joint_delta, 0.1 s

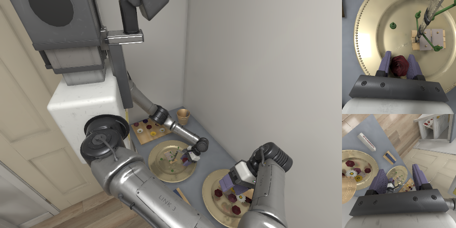R joints 94 58 -103 103 -65 105 -38, 413 -332 409, -58 2 -82, -81 11 58, 60. L joints 32 3 -56 53 57 -102 44, 377 32 33, -64 -3 -76, -6 100 0, 37. Torso joints 671. Base. Camera 151 -542 975, 17 73 -66, 97 -23 0

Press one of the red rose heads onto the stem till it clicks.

L498504500504500500500499 B500500500
